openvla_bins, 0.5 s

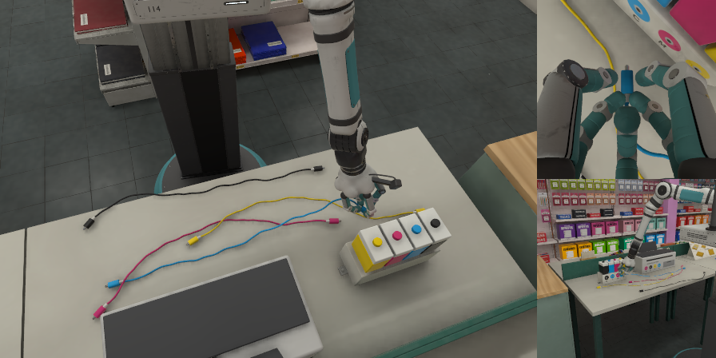R 246 70 924, 29 66 69, -95 26 15, 24, tips 0 -29 146, 27 -9 146, 7 7 145, 13 -17 93, -8 -4 145. Camera 897, 4 -53 -85

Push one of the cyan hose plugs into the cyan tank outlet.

149 124 131 93 166 174 14 128 128 128 128 128 128 128 128 128 128 128 128 128 128 128
